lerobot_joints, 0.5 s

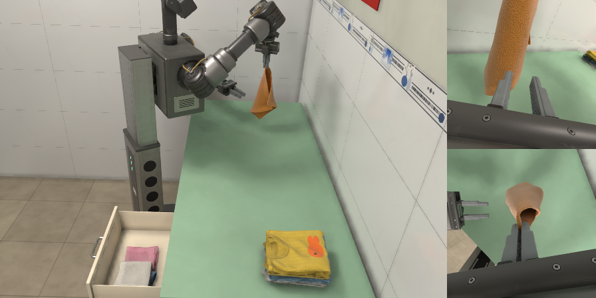R joints 128 4 -111 87 -71 36 -48, 537 -41 1175, 6 6 -100, 66 -75 0, 3. L joints 73 48 -118 126 23 -14 -117, 465 60 985, 43 -88 -21, -89 -45 6, 28. Torso joints 759. Base. Camera -548 -1575 1838, 41 74 -53, 88 -47 3
{"right_j1.pos": 128.0, "right_j2.pos": 4.5, "right_j3.pos": -110.6, "right_j4.pos": 86.6, "right_j5.pos": -70.8, "right_j6.pos": 35.6, "right_j7.pos": -48.4, "right_grip.pos": 2, "left_j1.pos": 72.9, "left_j2.pos": 47.6, "left_j3.pos": -118.5, "left_j4.pos": 125.9, "left_j5.pos": 23.1, "left_j6.pos": -14.0, "left_j7.pos": -117.2, "left_grip.pos": 26, "t1.pos": 758.5, "forward.pos": 0.0, "left.pos": 0.0, "turn_left.pos": 0.0}

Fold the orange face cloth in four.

{"right_j1.pos": 128.7, "right_j2.pos": 3.1, "right_j3.pos": -113.2, "right_j4.pos": 84.4, "right_j5.pos": -70.5, "right_j6.pos": 36.4, "right_j7.pos": -30.0, "right_grip.pos": 0, "left_j1.pos": 70.8, "left_j2.pos": 43.6, "left_j3.pos": -118.2, "left_j4.pos": 126.8, "left_j5.pos": 27.6, "left_j6.pos": -20.1, "left_j7.pos": -118.4, "left_grip.pos": 25, "t1.pos": 759.2, "forward.pos": 0.0, "left.pos": 0.0, "turn_left.pos": 0.0}
